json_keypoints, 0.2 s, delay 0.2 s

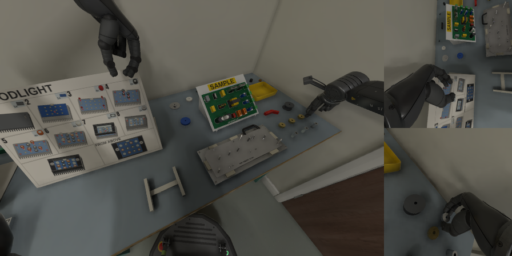R 637 -522 17, 0 0 -100, 74 -67 0, 23, tips 15 26 124, 24 64 125, 6 62 125, -10 40 66, -21 40 59. L 441 198 302, -36 23 -91, -82 40 42, 23, tips 15 -28 124, 23 -66 125, 7 -66 126, -10 -41 66, -21 -40 59. Base. Head 4 42. Camera 150 5 451, 63 5 -77, 7 -100 -1
{"right": {"points": [637.0, -521.9, 136.6, 621.3, -507.5, 16.6, 652.7, -536.2, 16.6], "thumb": [14.9, 25.8, 124.1], "index": [23.7, 64.4, 125.3], "middle": [6.2, 62.3, 125.3], "ring": [-9.6, 40.0, 65.6], "little": [-21.0, 39.6, 59.2]}, "left": {"points": [483.7, 170.2, 411.1, 423.7, 206.5, 311.5, 458.5, 189.6, 293.5], "thumb": [15.2, -28.1, 124.0], "index": [23.4, -65.7, 125.3], "middle": [6.5, -65.7, 125.5], "ring": [-9.6, -40.7, 66.3], "little": [-21.1, -39.6, 59.2]}, "base": [0.0, 0.0, 0.000], "head": [0.071, 0.732]}

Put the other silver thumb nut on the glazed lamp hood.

{"right": {"points": [636.9, -521.8, 139.1, 627.2, -512.9, 19.1, 646.6, -530.6, 19.1], "thumb": [14.9, 27.3, 123.9], "index": [23.7, 57.8, 125.3], "middle": [6.2, 60.7, 124.7], "little": [-20.8, 39.6, 59.2]}, "left": {"points": [483.7, 170.4, 411.1, 423.5, 206.7, 311.5, 458.7, 189.6, 293.4], "thumb": [15.3, -28.2, 124.0], "middle": [6.6, -65.4, 124.8], "little": [-20.9, -39.6, 59.3]}, "base": [-0.1, 0.1, 0.000]}
